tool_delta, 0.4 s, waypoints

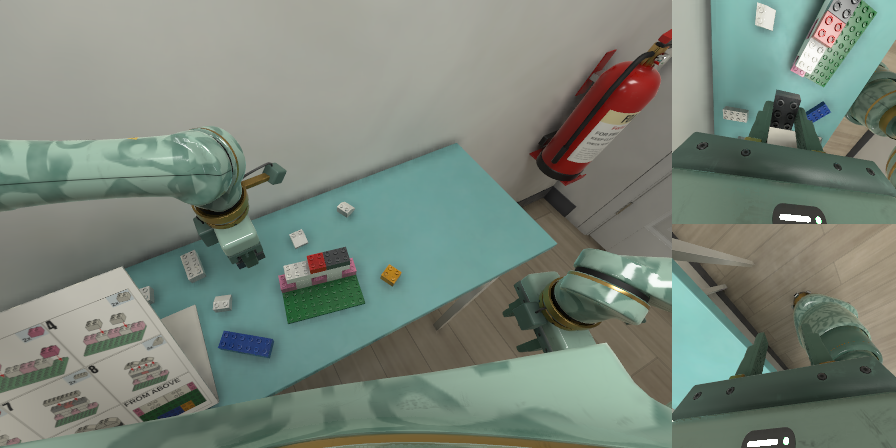R 316 548 135, -1 100 1, 12 1 -99, 48. L -151 463 243, -1 100 0, 49 1 -87, 30. Base. Head -9 57. Camera 620, 0 84 54, 100 0 0

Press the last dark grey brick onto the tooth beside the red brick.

R500500500 L559531535500501524470 B500500500
